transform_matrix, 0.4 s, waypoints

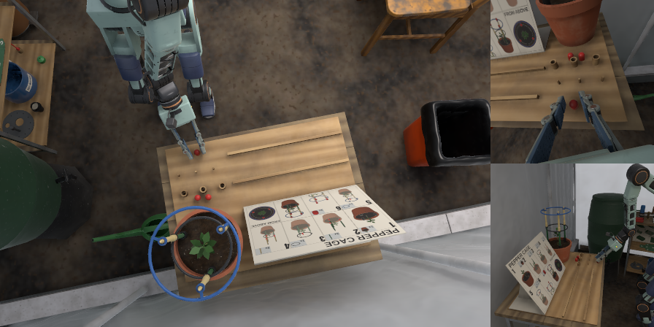R 460 166 49, 62 25 -74, 37 -93 0, 34. Base. Camera 688 327 1097, -17 0 -99, 3 100 0
matrix: 0.691 0.369 0.621 0.460 0.271 -0.929 0.250 0.166 0.670 -0.004 -0.743 0.049; gripper: 0.034
base: 0.000 0.000 0.000

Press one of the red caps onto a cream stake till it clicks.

matrix: 0.691 0.369 0.621 0.460 0.277 -0.929 0.244 0.167 0.667 0.003 -0.745 0.037; gripper: 0.000
